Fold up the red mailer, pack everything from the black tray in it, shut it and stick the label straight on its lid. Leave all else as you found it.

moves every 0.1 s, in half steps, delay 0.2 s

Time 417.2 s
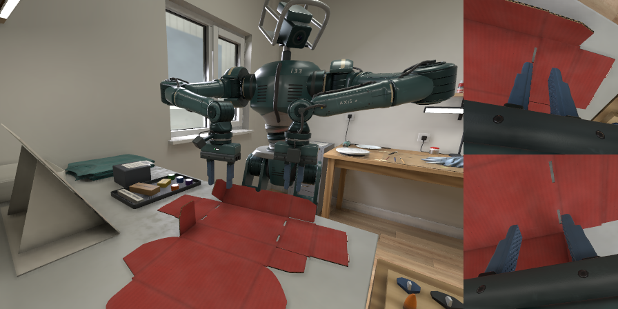C513 R496555403500600501410499544055e449484459 L550553396499600500590500456017e622481384

R513520478 L564504542
R514532480500500500505 L553504534
R508562487 L531502520500500498500
R505588493
R502584498
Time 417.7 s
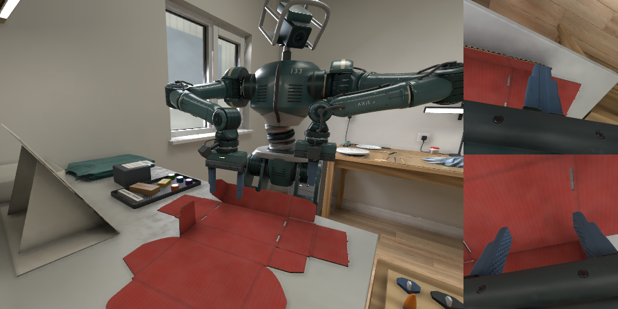C513 R500561397500600501410499544076e455487454 L567554406499600500590501456000e637481388

R500566498
R500546500498502498500
R500532500
R500524500500500500500
hold
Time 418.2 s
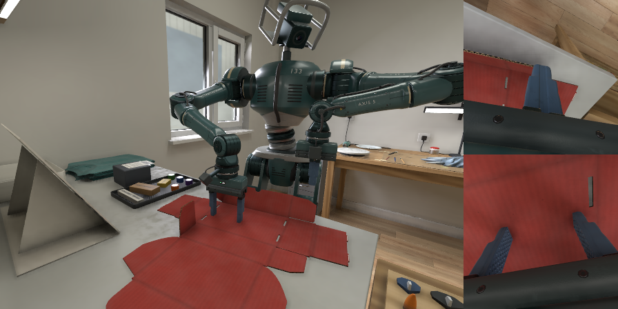C513 R500578397500600500410500545077e459497453 L567554407500600500590500456000e638481388

hold
hold
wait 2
L497502494
hold
hold
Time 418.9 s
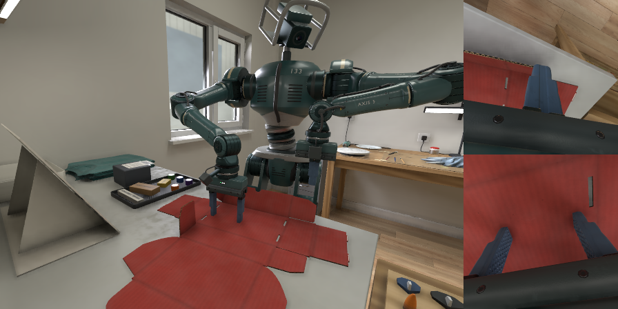C513 R500578397500600500411499545077e459497453 L567554407500600500590500456000e638481388

hold
L499546494
L497590492
L497606494
L495590491e478536499
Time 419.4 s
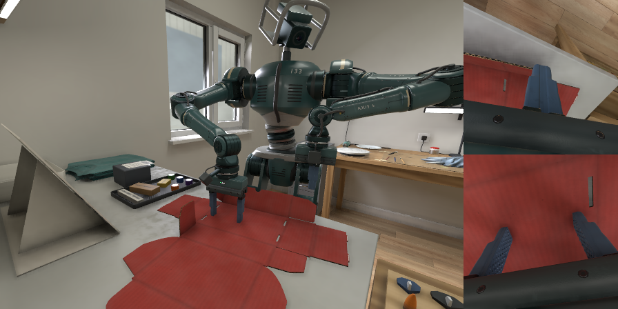C513 R500578397499600500411499545077e459497453 L567560406500600500590500456000e638482388

L486556467
L472520441
L456502423
L444500420
L436500439
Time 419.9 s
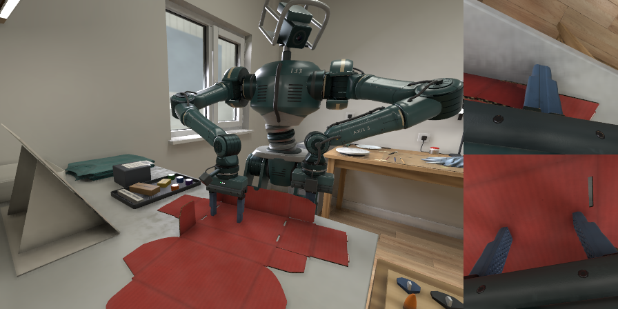C513 R500578397499600500411499545077e459497453 L563575398500600500590500456000e632490387

L436500468500500502500
L438500492503500508500
L442500507506500515500
L448500521508500517500
L455502530510500517500
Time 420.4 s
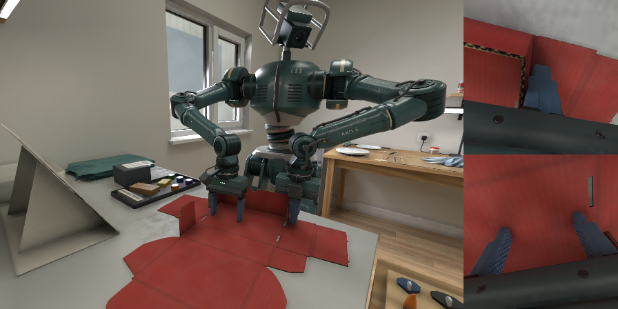C513 R500578397500600500411499545077e459497453 L547575389496600501590504456000e620491385

L464504535510500517500
L470502536508500515500
L478502537503500510500e496504500
L484502534
L493502521
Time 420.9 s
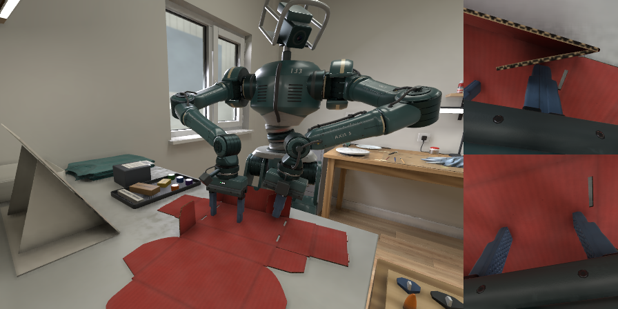C513 R500578397500600500411499545077e459497453 L537575398482598509588520457000e618495386

L499502506502500500500
hold
L501502494
L507502479500500496500
L517498462497500492500
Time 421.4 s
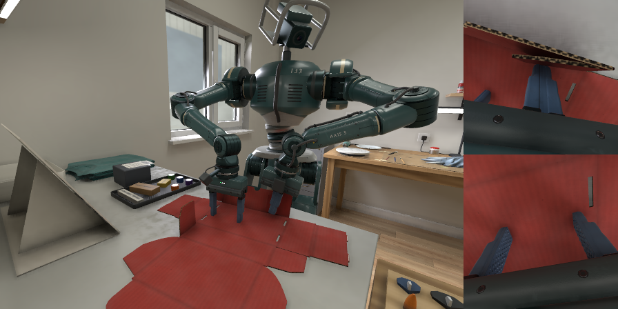C513 R500578397500600500411499545077e459497453 L536575402481598509588521457000e617495386

L528482450495500489500
L534464451494500487500
L532442462494500487500
L525430475494500485500
L518422486494500485500
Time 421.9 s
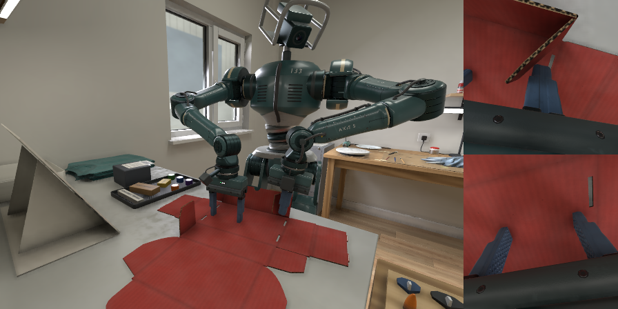C513 R500578397500600500411499545077e459497453 L543569392489599505589512457000e619491385

L512428484494500487500e497454494
L508458449497500490500e498466496
R502518500500500500513 L505492409
R512496497 L504514385
R527472491500500498523 L503522381500500500500
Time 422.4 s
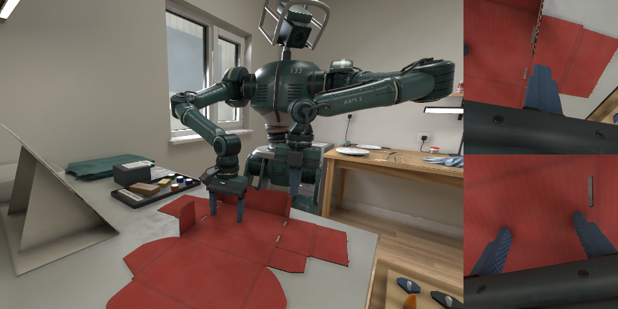C513 R500578397499600500411499545077e460497453 L547553383500600500590500456000e620480383

R554460477 L506532384
R571472471500500500508 L507540396
R558508477 L507542414
R531536488 L506536437
R510544497 L502520468
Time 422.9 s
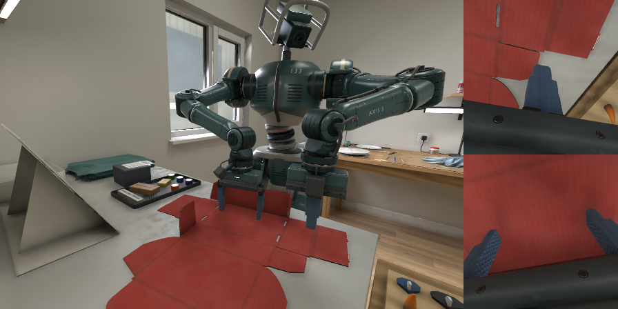C513 R512572392500600500410500544106e465495448 L548561354500600501590500456000e615484383

R502536500 L499508490
R500522500
hold
hold
hold
